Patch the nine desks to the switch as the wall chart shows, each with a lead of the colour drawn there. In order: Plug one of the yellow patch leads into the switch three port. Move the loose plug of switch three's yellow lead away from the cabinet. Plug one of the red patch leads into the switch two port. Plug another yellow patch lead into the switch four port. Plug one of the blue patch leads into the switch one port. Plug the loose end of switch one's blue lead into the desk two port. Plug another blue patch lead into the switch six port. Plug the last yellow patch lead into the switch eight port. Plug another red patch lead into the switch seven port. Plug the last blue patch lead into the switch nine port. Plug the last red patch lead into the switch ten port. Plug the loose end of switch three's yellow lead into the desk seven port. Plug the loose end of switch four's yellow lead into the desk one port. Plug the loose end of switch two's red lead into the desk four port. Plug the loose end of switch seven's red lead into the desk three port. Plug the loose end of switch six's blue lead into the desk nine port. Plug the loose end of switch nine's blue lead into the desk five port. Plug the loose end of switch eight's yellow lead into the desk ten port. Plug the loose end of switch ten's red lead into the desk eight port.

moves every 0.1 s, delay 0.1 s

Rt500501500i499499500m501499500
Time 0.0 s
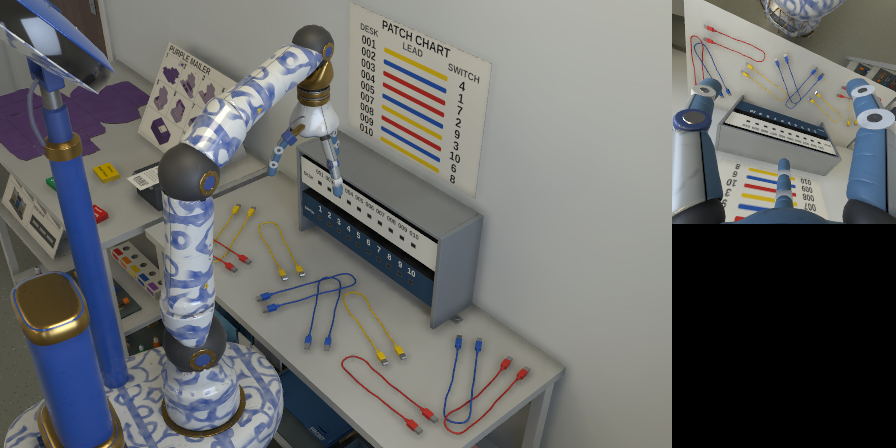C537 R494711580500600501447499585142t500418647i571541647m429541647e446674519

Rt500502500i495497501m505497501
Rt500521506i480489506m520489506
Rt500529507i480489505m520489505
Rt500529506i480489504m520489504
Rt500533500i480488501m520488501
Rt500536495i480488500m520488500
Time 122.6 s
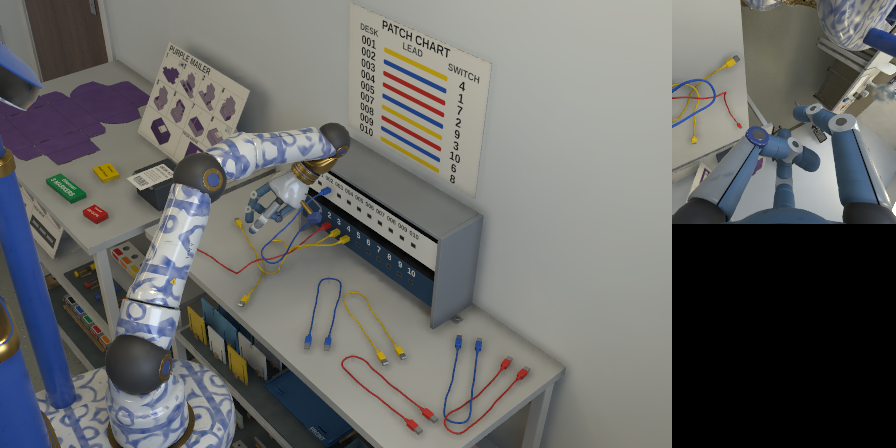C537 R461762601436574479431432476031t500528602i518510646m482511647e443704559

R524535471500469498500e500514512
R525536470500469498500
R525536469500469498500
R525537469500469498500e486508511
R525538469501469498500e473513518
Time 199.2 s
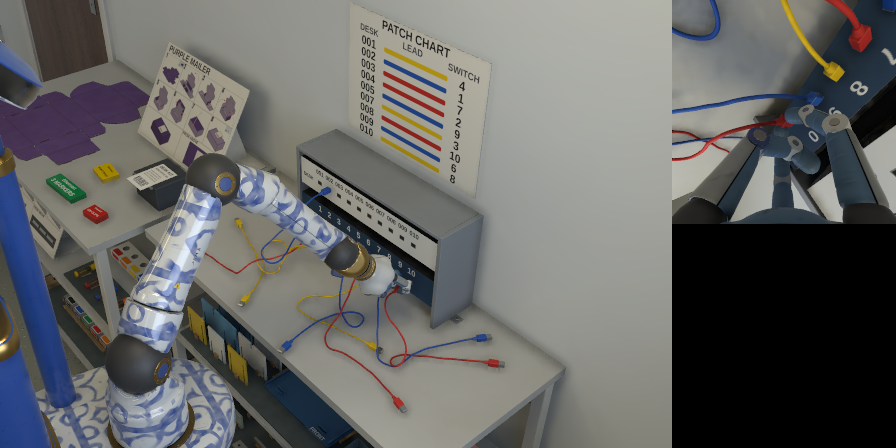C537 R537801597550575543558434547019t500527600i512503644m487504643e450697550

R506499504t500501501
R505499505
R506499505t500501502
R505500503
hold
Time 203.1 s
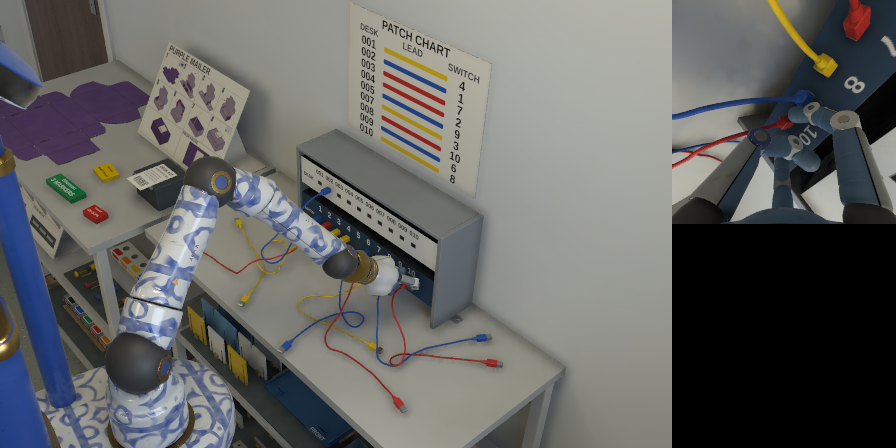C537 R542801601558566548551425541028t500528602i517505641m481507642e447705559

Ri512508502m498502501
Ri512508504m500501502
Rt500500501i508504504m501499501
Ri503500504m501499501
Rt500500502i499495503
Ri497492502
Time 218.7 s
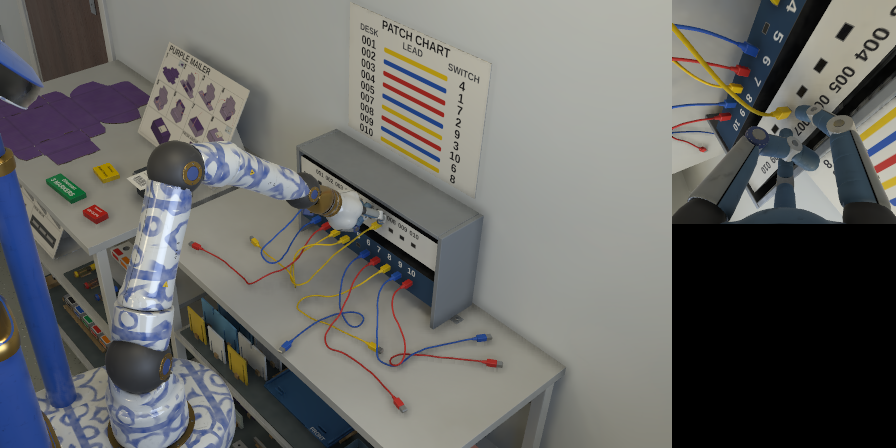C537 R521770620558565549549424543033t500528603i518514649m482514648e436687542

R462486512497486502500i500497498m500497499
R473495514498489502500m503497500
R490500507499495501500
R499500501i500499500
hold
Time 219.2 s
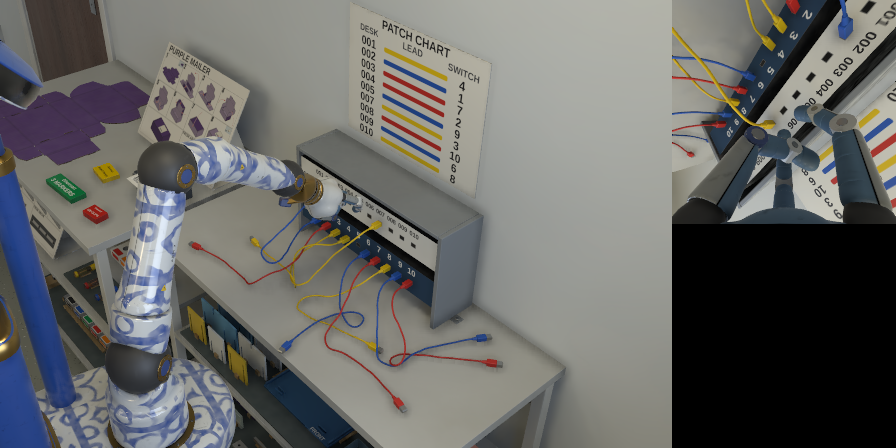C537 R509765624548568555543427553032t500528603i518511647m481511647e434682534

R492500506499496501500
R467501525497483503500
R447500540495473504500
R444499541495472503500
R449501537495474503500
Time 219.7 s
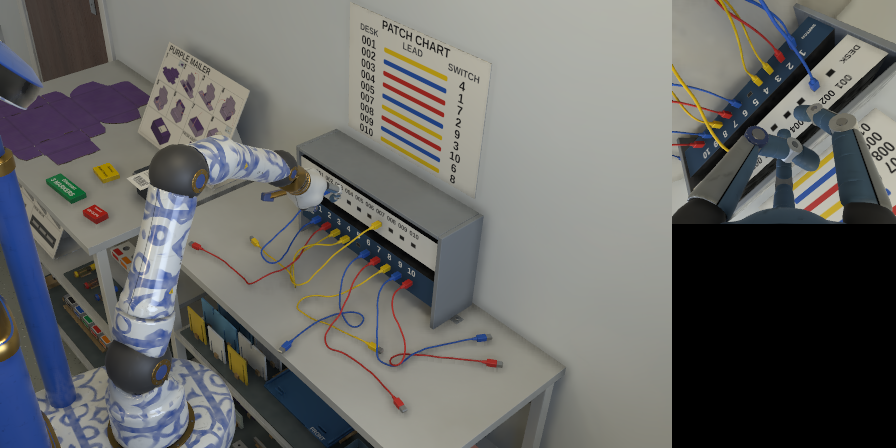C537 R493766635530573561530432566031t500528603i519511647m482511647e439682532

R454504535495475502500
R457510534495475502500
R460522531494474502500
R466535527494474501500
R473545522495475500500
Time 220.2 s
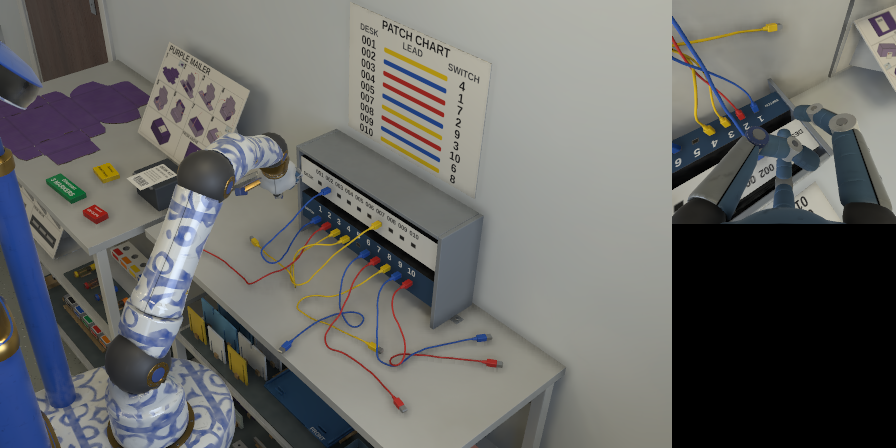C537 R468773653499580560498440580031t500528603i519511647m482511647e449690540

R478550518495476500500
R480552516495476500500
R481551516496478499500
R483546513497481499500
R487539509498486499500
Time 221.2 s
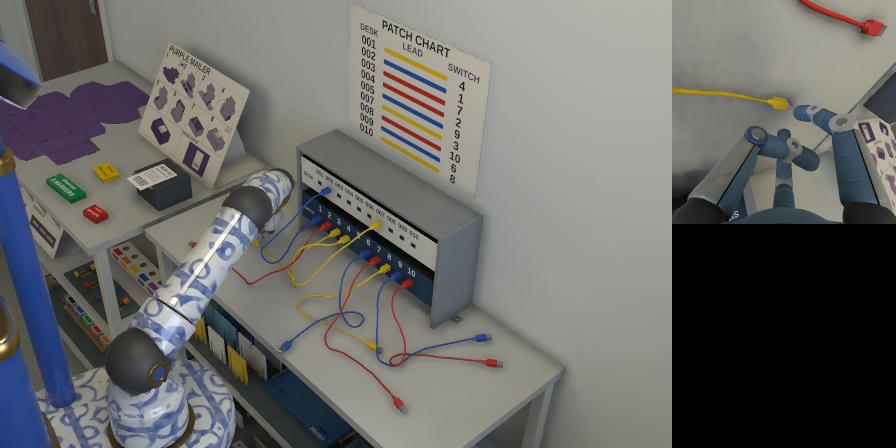C537 R453812663473586542454450573031t500528603i519511647m482511647e462723563

hold
R500501500
R499505498500498500500
R499510496500496500500
R499515496500497500500
R499516497500498500500
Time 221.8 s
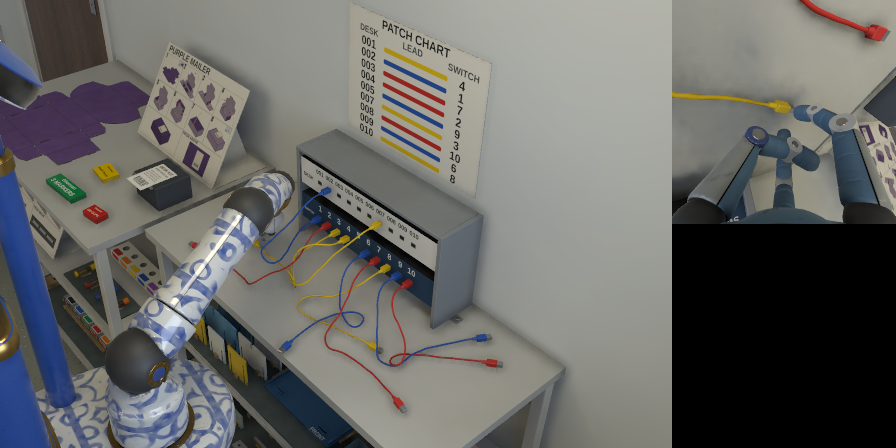C537 R453814663472586542452450572031t500528603i519511647m482511647e463725563

R499512499
R500506500
R500503500
hold
hold
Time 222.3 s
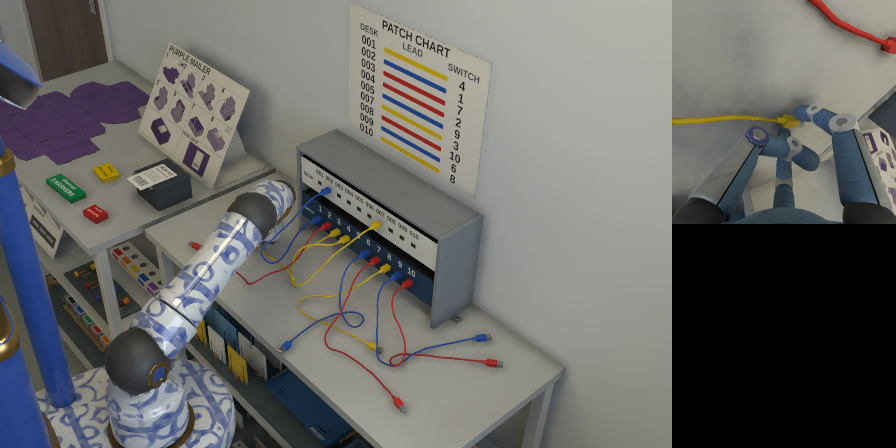C537 R453820662471587541451450571031t500528603i519511647m482511647e464728564

hold
Ri494496501m506496501
Ri487492493m513492493
Ri487492493m513492493
Ri487493493m513493493
Ri486495492m514495492
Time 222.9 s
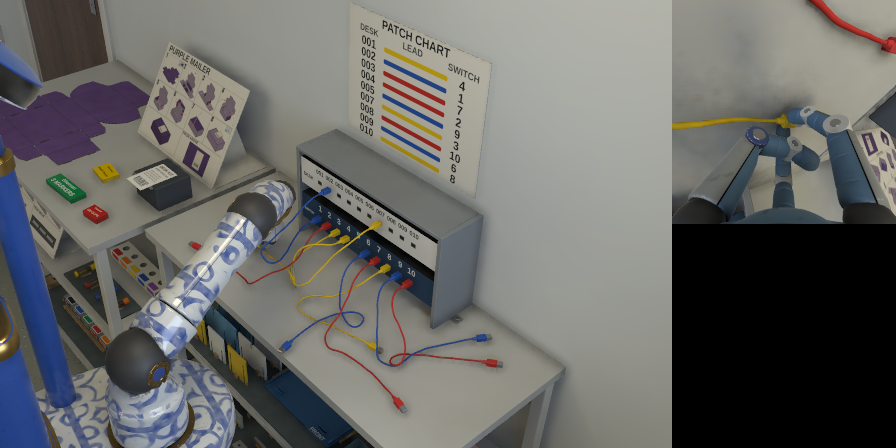C537 R453820662471586541451450571020t500528603i512504644m488504644e464728564

Ri485498492m515498492
hold
Rt500500497
Rt500500496
hold
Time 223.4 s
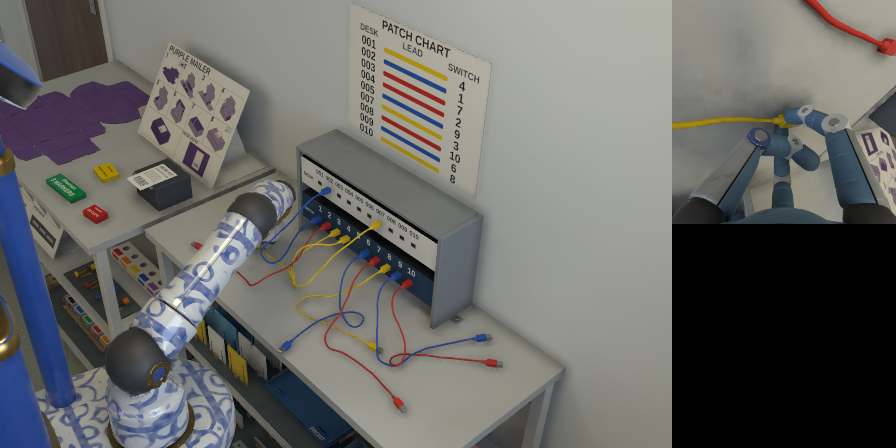C537 R453820662471586541451450571018t500528602i511503643m489502643e464728564

hold
hold
R500488499
R499474499499501501500
R495462496496506506500
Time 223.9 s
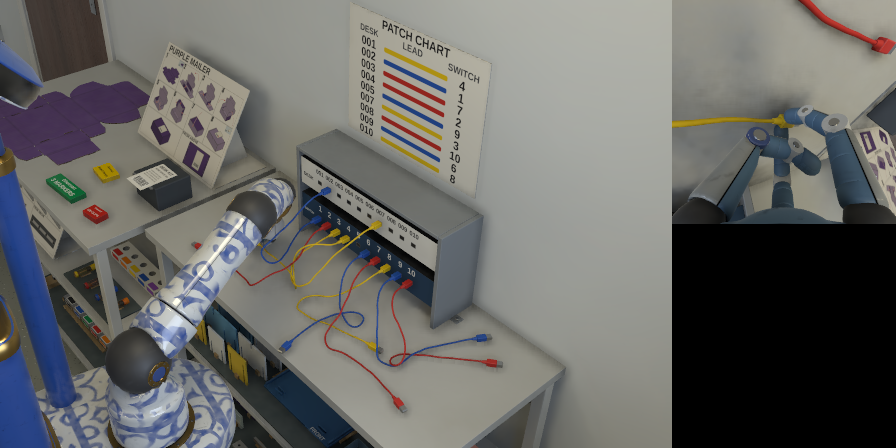C537 R453817662471586541451450571018t500528599i511503643m489502643e464727563

R491456492494511511500
R487454488493516516500
R485453486492520520500
R484454485492521522500
R483454484494522524500
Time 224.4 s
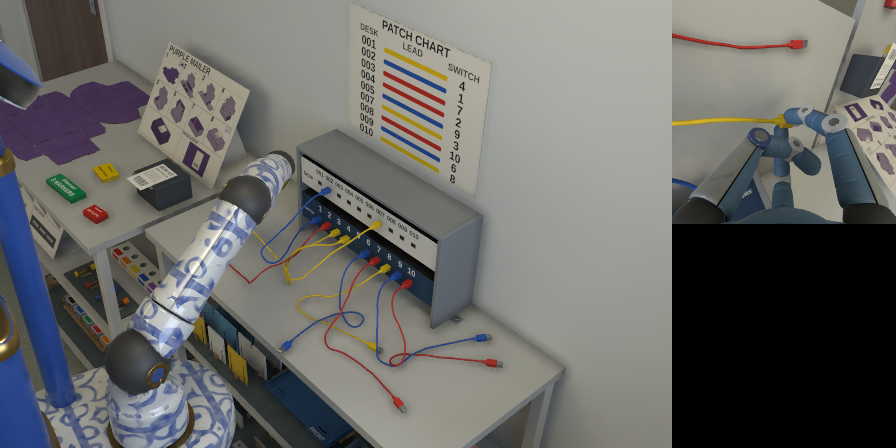C537 R446793657460582541486451586018t500528599i511502643m489502643e462713557

R483456484496521524500
R485457484498521524500
R492463480500522524500
R500471475502522525500
R513483471504522525500
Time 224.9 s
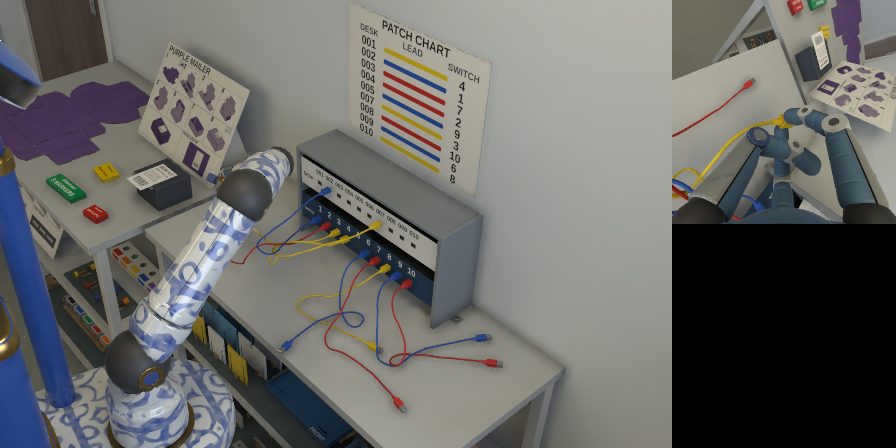C537 R440771648448564557541461582018t500528599i511502643m488503643e465699540

R525494470506521524500
R533500480508521523500
R538502493510522522500
R540504507511522520500
R541504516512521519500
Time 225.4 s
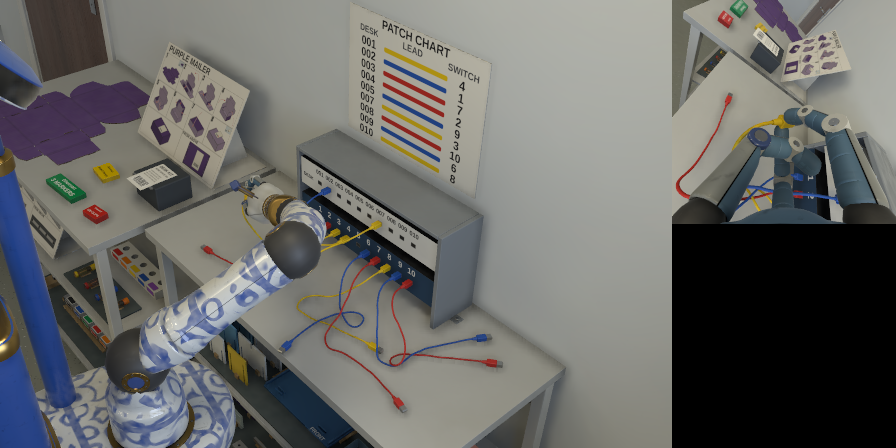C537 R455768639456533583582478552018t500528599i511502643m488503643e486708515

R538505520513519517500
R534505519512517514500
R534506519511516512500
R536510522510514510500
R535514524509512507500
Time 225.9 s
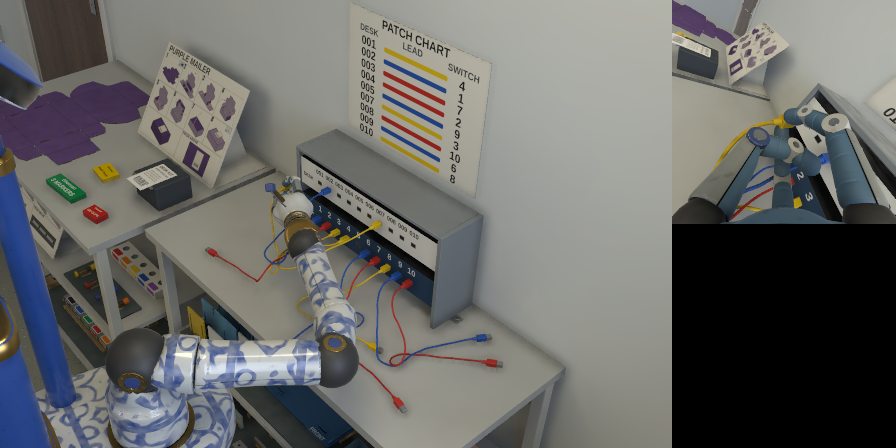C537 R475769649480506598598497521018t500528599i511502643m488503643e503766507

R527515521505507504500
R518513516
R509508509501501500500
hold
hold
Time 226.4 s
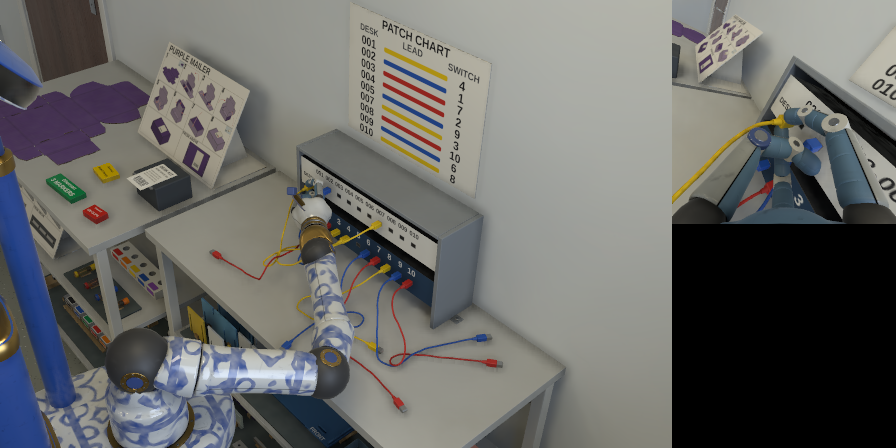C537 R486775658488499599599501512018t500528599i511502643m489503643e499780514

hold
hold
hold
hold
hold
R501502502499502501500t500500504
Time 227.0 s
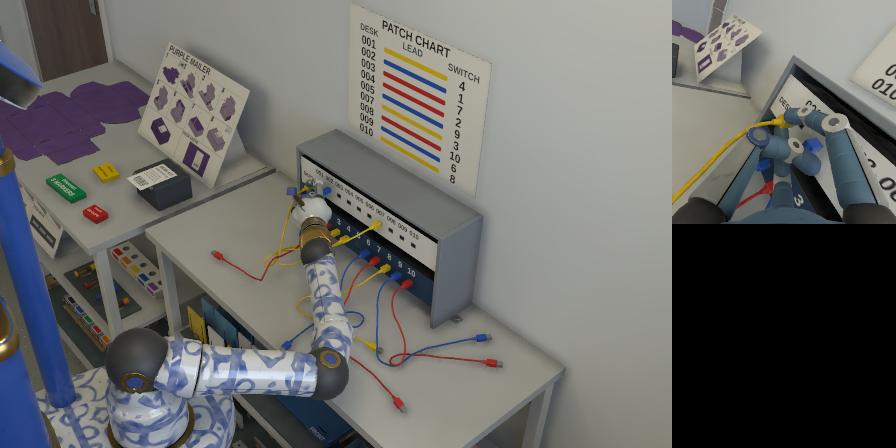C537 R486775658488499599599501512018t500528599i511502643m489503643e498781514

R502504502498503502500
R503503503499502502500t500500501
R503501503500501501500t500500498
R504500504
R505500504t500500499
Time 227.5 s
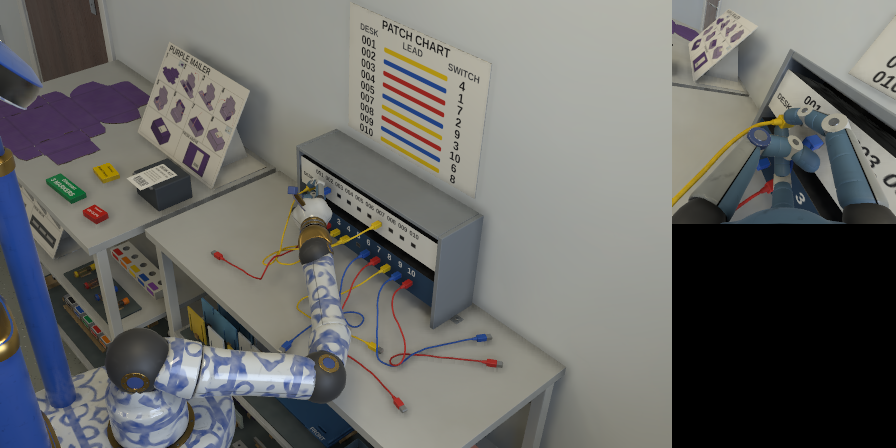C537 R487776659491500600600503509018t500528601i511502643m489503643e497785515

R506500504
R507500505
R506500504t500501501
Rt500501501
Rt500502500m515500493
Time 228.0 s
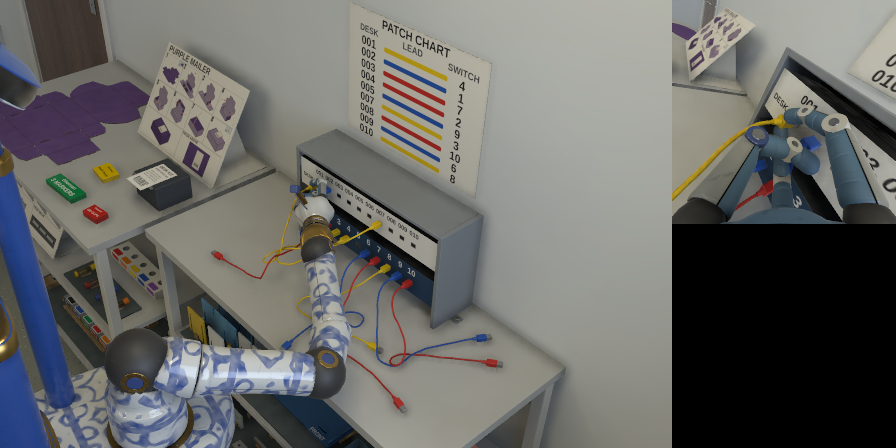C537 R488776660492500600600503508017t500527600i511502643m488502643e497784516

Rt500502498m515499493
Rt500500494
R502501502t500499496
R498501498
R495500495t500501503
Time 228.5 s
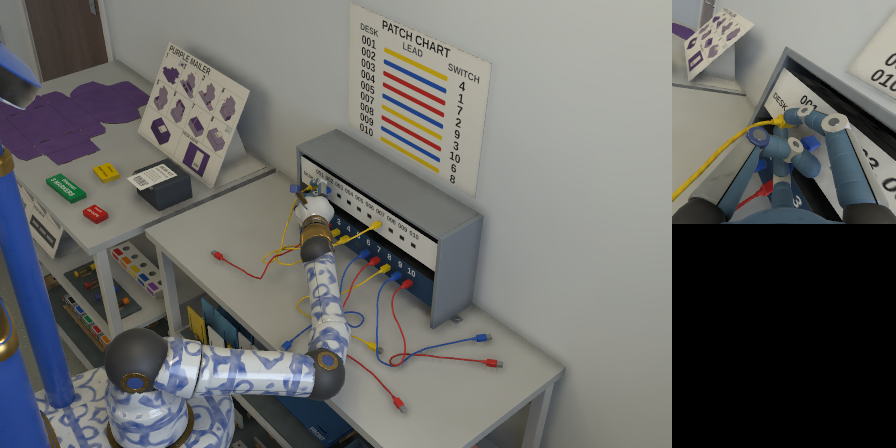C537 R488776660492500600600503508017t500526596i511502643m488502643e497785516

R493500493
R493500495t500502504
R496499498
Rt500501503
hold
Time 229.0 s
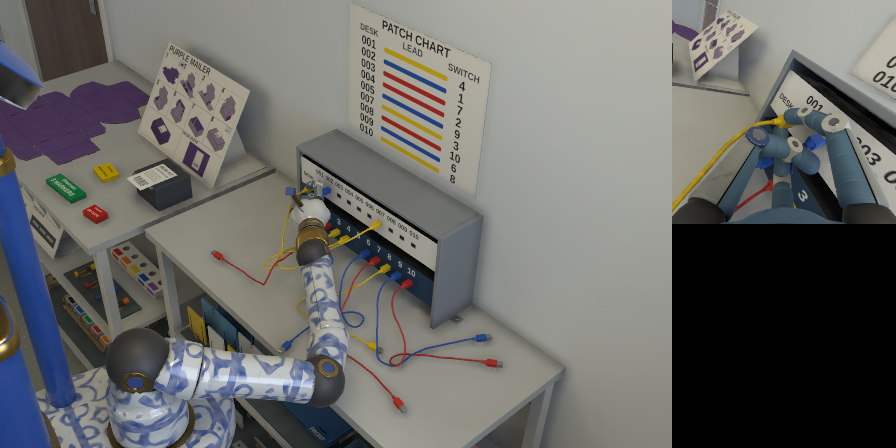C537 R486776658492500600600503508018t500528600i511502643m488502643e497787514

hold
R501501502499497500500
R505501504498496500500
R507500504
R506499504
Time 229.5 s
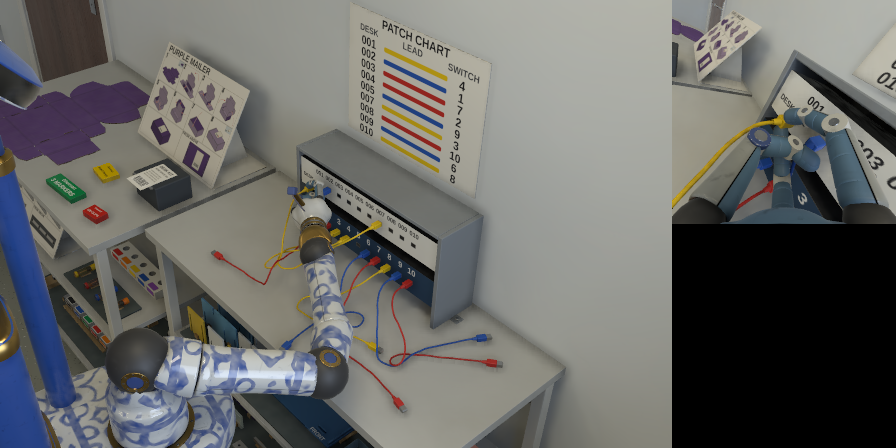C537 R486776658488501599599503512018t500528602i511502643m488502643e499780515

R506500505
R507500506t500500499
R507501506t500500496
Rt500499495
Rt500500494
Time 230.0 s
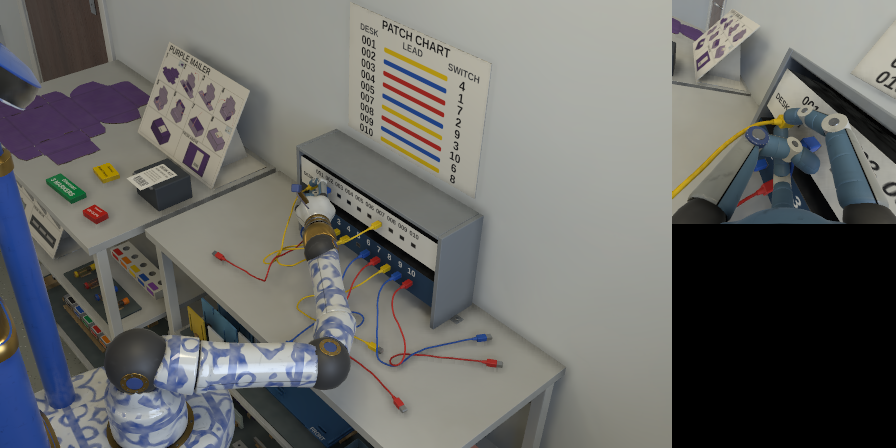C537 R488776660488502599599503512017t500527599i511502643m488502643e499777516

Rt500501495
Rt500501493
hold
Rt500502504
Rt500502506
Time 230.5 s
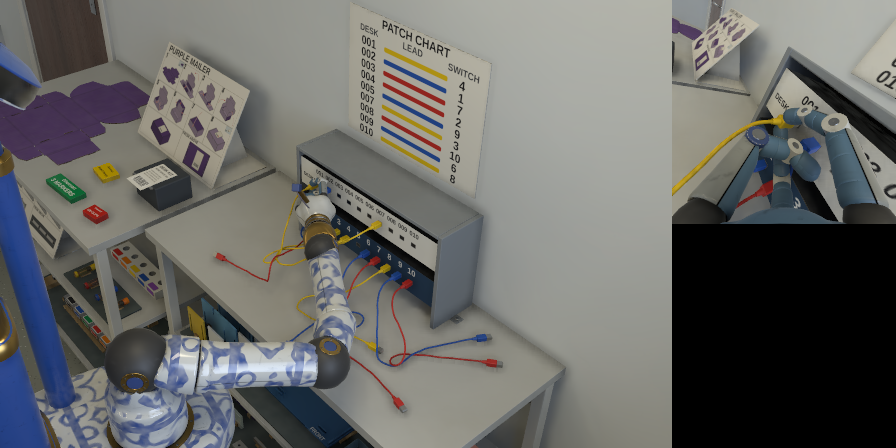C537 R488776660489502599599503511016t500525593i511502642m488502643e499776517

Rt500502509
Rt500502508
R503502503500499501500t500502508
R503502504500499502500t500502507
R506502507500501501500
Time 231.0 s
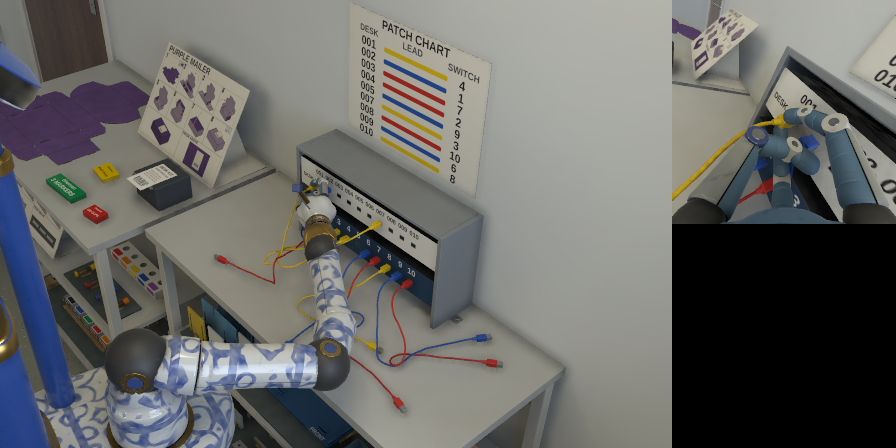C537 R489776660489502599599504511017t500527600i511502642m488502643e499777516

R509502509500503500500
R509503510t500500498
Rt500498496
R508503509t500497498
Rt500498496
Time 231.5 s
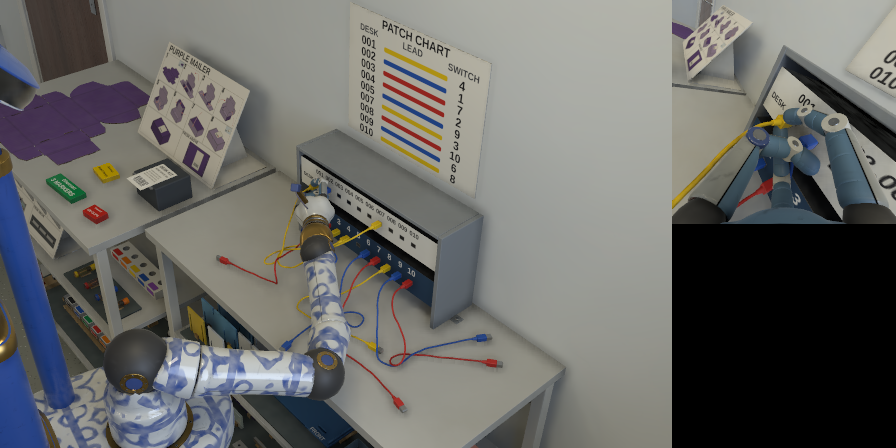C537 R489776660493501600600505507017t500526598i511502642m488501643e497784517

Rt500500496
R502503504499497500500t500503496
R497503500500495500500
R494502497500495500500t500507508
R493502495t500505508m515499493
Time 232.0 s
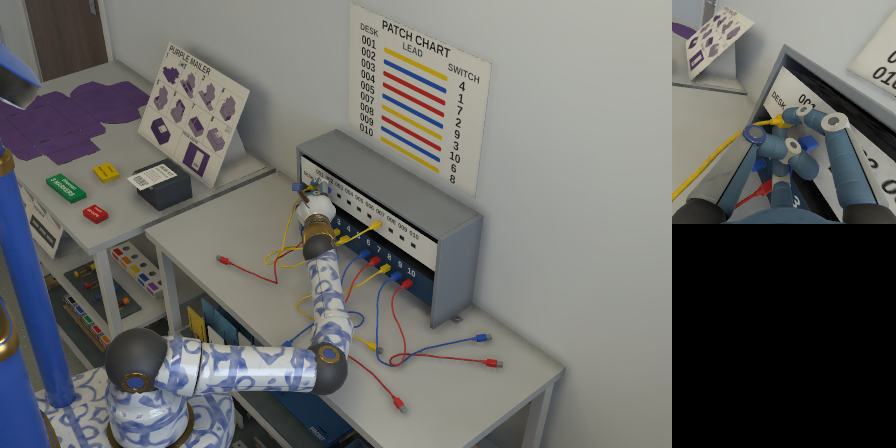C537 R489776660491501600599505509015t500524594i511501642m489501642e498780517

R494501495t500503507i485499493
hold
Rt500499500
Rt500499499
hold
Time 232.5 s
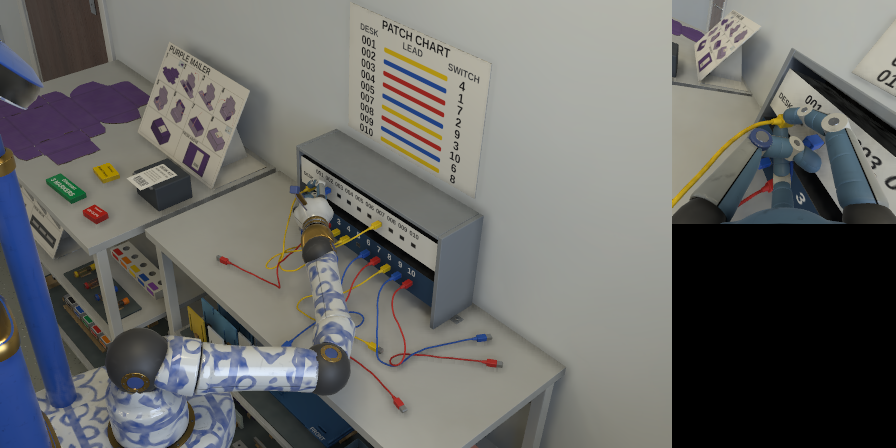C537 R487776659488502599599505512019t500529601i511502643m489502643e499779515

R500500500499500500500
R501499500498501500500
R502499501
R504499503
R505500505
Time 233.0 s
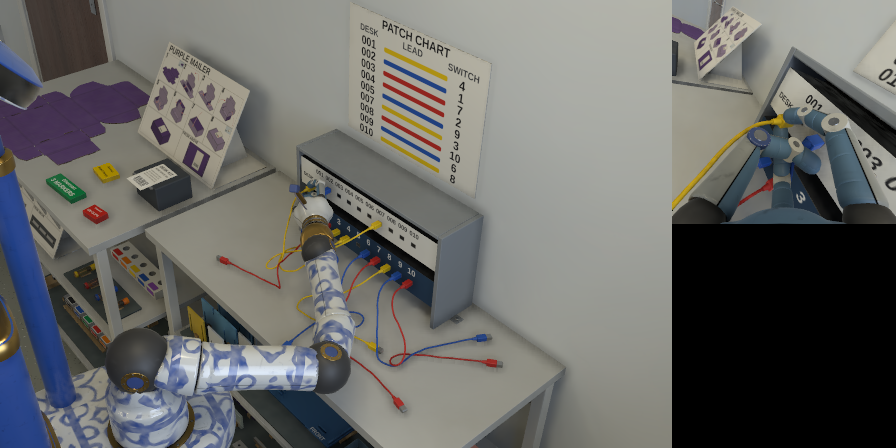C537 R487776659489504599599505511018t500528600i511502643m489502643e499778515

R507500506
R506500505
Rt500499500
Rt500497498
Rt500496499
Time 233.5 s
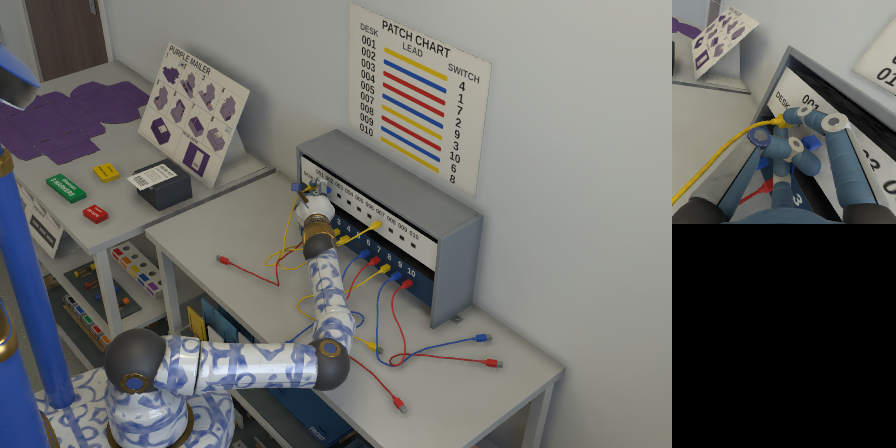C537 R488776660490503599599505510018t500527598i511502643m489502643e499777516

Rt500497499
Rt500498497
R501501502t500502500
R497501498
R494500495
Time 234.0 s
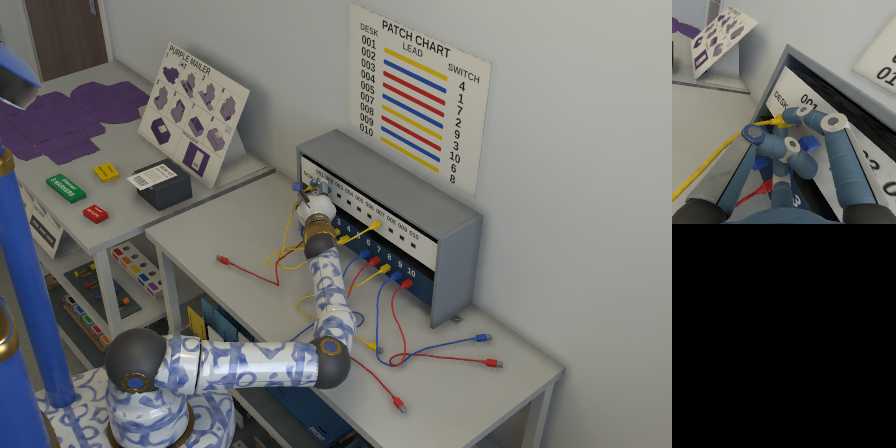C537 R489776660489503599599505510014t500523595i511501642m489501643e499777516

R492500494
R493499494
hold
hold
R500500500
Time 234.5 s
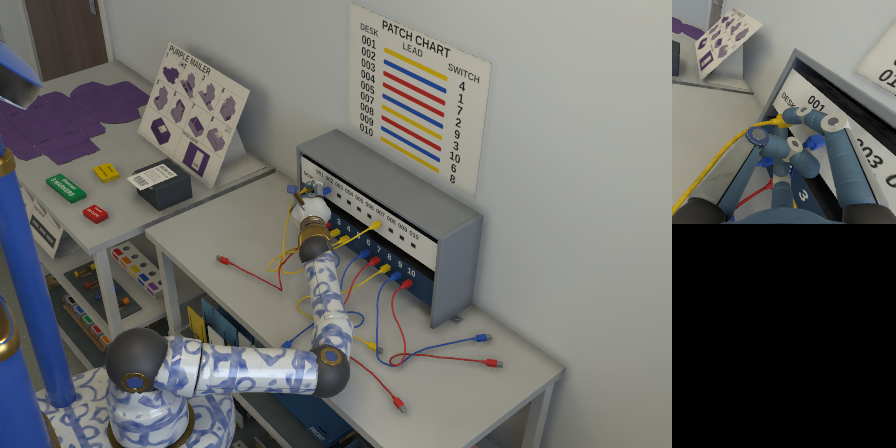C537 R486776658489504599599505511016t500525596i511501642m489502643e499780514

hold
R500499500500501500500
R500499501501504501500
R502499502502506502500
R504499503
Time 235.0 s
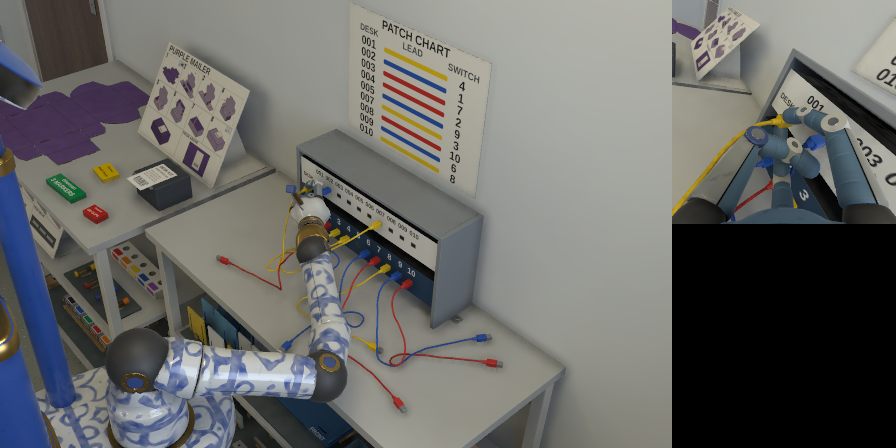C537 R486776658493503600600506507016t500526596i511501642m489502643e498784515

R505500503
R505500503501501500500
R505500504
R506500504
R506500503
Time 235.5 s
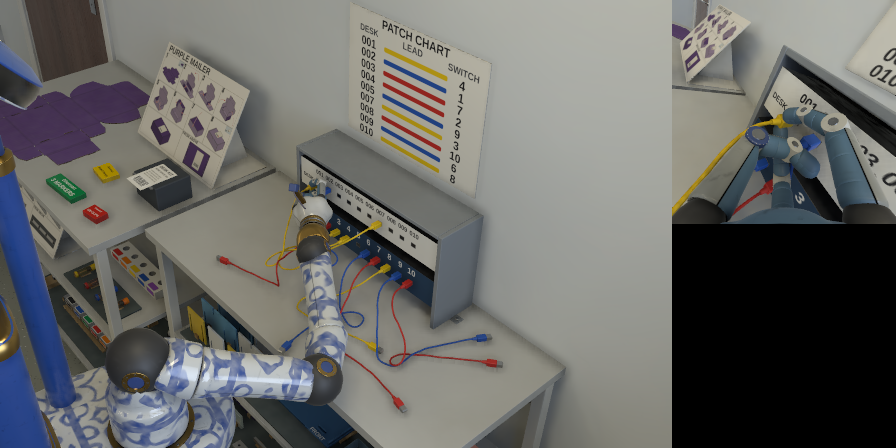C537 R488776660495501600600506505016t500525596i511501642m489501643e496788516

hold
hold
R499500499e502495499
R494500496e502497496
R492499494e501500495
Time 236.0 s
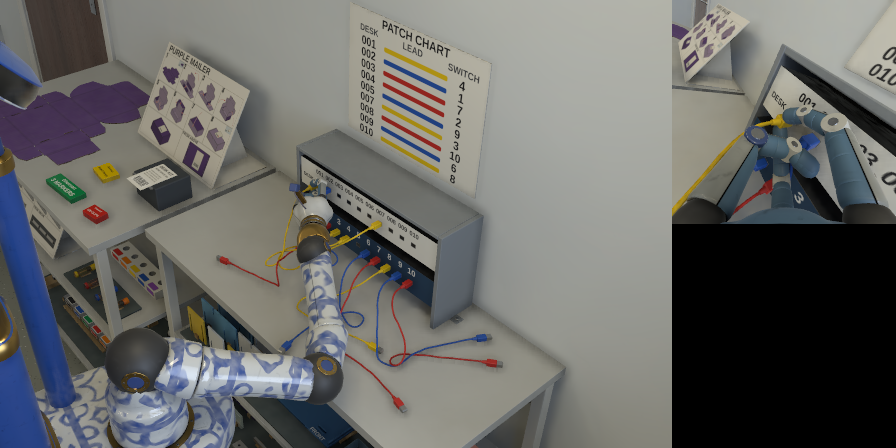C537 R488776660496501600600506504016t500525596i511501642m488501643e496787516

R492499494e500503495
R495500496e500502497
Re500500499
hold
hold
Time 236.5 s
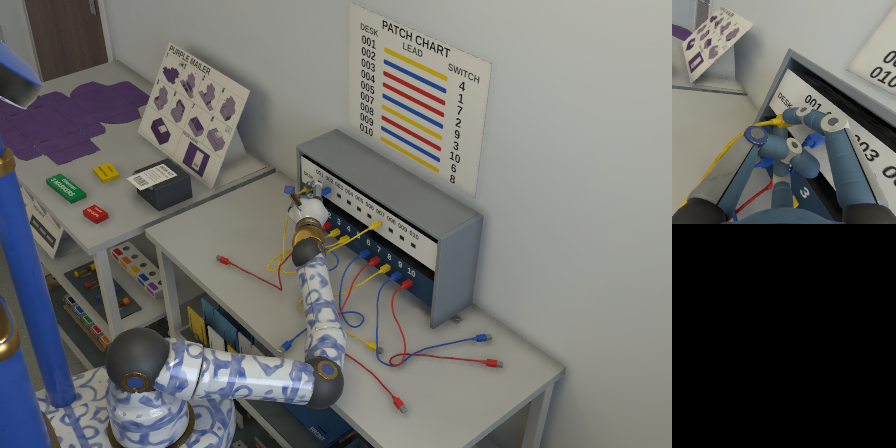C537 R486776657496501600600506504016t500525596i511501642m488501643e496788515

hold
hold
R499500502500502499500
R500501504501505498500
R502501505501506497500
R503500504501505498500e493512506
